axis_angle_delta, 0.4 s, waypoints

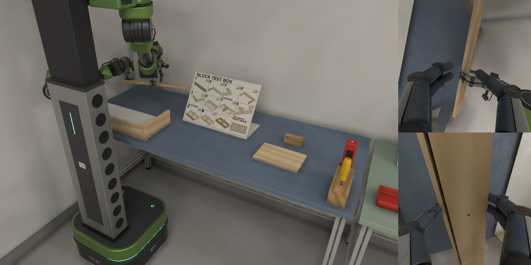R 593 108 126, -28 -6 -96, -95 -14 29, 78, tips 0 -49 145, 12 46 146, -12 46 146. L 419 158 236, 67 25 -70, 65 24 72, 39, tips 0 29 145, 12 -28 147, -12 -28 147. Base. Camera -986 -1157 905, 74 44 -50, 51 -86 -1

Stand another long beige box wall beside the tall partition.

right position: -7.1 2.3 4.5; rotation: -0.10 0.90 0.42 20.6; gripper: 6.3; thumb: 0.0 4.6 -1.2; index: 0.0 -3.8 -0.8; middle: 0.0 -3.8 -0.8
left position: 0.0 0.0 0.0; rotation: 0.14 -0.86 -0.49 0.1; gripper: 4.0; thumb: 0.0 0.0 0.0; index: 0.0 0.0 0.0; middle: 0.0 -0.1 0.0
base: 0.0 0.0 0.0
